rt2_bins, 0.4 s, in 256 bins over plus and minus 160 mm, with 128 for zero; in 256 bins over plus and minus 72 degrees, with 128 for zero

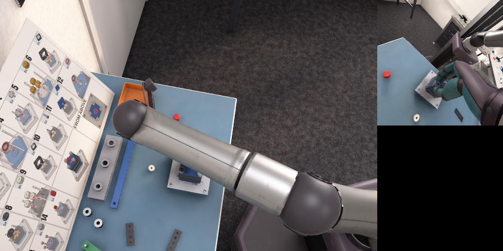R 473 -276 110, 0 0 -100, -97 23 0, 17, tips 15 31 124, 24 62 125, 7 63 126, -10 40 66, -22 39 60. Base. Camera 584 14 925, -15 -40 -91, -97 24 6

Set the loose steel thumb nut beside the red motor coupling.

0 128 128 128 128 128 128 255 128 133 128 128 123 128 128 122 128 128 128 128 128 128 128 128 128 128
